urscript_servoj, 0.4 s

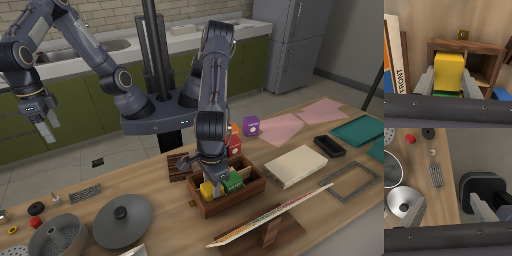R joints 37 4 21 99 -22 72 -105, 375 -382 252, 1 0 -100, -100 -8 -1, 76. L joints -20 61 -6 60 -16 65 -56, 600 47 86, 0 0 -100, -98 -18 0, 44. Torso joints 475. Base. Camera 983 -80 599, -79 17 -58, 26 96 -7
servoj([0.6381, 0.0672, 0.3663, 1.7301, -0.3753, 1.2643, -1.8301]) # right
rq_move(79) # right
servoj([-0.3410, 1.0728, -0.1005, 1.0529, -0.2722, 1.1330, -0.9761]) # left
rq_move(153) # left
set_torso([0.475])
set_base([0.000, 0.000, 0.0000])

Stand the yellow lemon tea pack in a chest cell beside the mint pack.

servoj([0.6381, 0.0668, 0.3663, 1.7308, -0.3757, 1.2635, -1.8298]) # right
servoj([-0.3419, 1.0746, -0.0999, 1.0457, -0.2718, 1.1384, -0.9763]) # left
rq_move(175) # left
